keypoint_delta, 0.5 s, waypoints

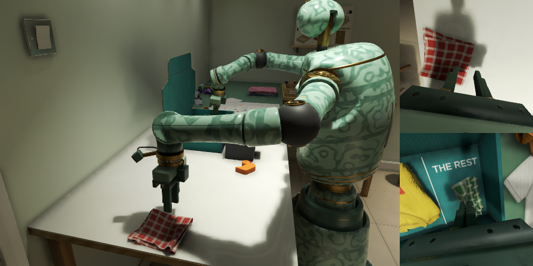R 74 408 1277, -6 97 24, 24 -22 95, 3. L -78 438 603, -1 100 -4, 32 5 95, 36. Base. Camera 1266, 0 37 93, 100 0 0

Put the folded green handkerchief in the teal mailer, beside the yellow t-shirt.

R486531464512496522514488529 L501508497500500500499500500 B500500500
